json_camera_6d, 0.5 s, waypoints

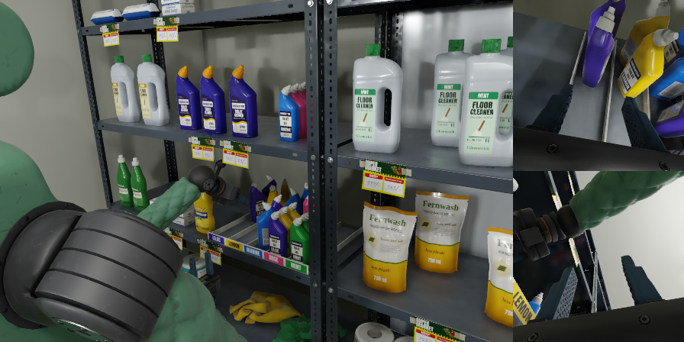R -177 282 1325, -6 -96 -29, -63 26 -73, 55. L -61 102 1484, 54 38 76, 77 14 -62, 60. Base. Camera 642, -6 -96 -29
{"right": {"position": [-0.177, 0.282, 1.325], "rotation": [-0.771, -0.140, 0.621, -0.634, 0.258, -0.729], "gripper": 0.055}, "left": {"position": [-0.061, 0.102, 1.484], "rotation": [0.343, -0.915, 0.213, 0.772, 0.145, -0.619], "gripper": 0.060}, "base": [0.000, 0.000, 0.000]}

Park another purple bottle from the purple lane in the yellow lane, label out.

{"right": {"position": [-0.177, 0.281, 1.325], "rotation": [-0.771, -0.141, 0.621, -0.634, 0.258, -0.729], "gripper": 0.055}, "left": {"position": [-0.050, 0.110, 1.517], "rotation": [0.352, -0.906, 0.234, 0.772, 0.140, -0.620], "gripper": 0.060}, "base": [0.000, 0.000, 0.000]}
